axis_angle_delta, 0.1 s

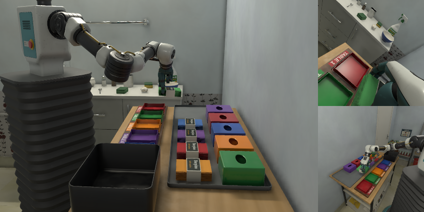R 409 -347 151, 0 -1 -100, 68 73 -1, 75, tips 15 -2 125, 24 88 125, 7 88 125, -10 41 57, -22 42 51. Base. Camera -651 -1381 486, 68 68 -28, 71 -71 -1

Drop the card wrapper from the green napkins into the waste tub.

position: -1.6 3.8 2.2; rotation: 0.27 0.04 0.96 2.4; gripper: 6.0; thumb: 0.0 1.1 0.1; index: 0.0 -0.6 0.0; middle: 0.0 -0.5 0.0; ring: 0.0 0.1 -0.1; little: 0.0 0.1 -0.1
base: 0.0 0.0 0.0
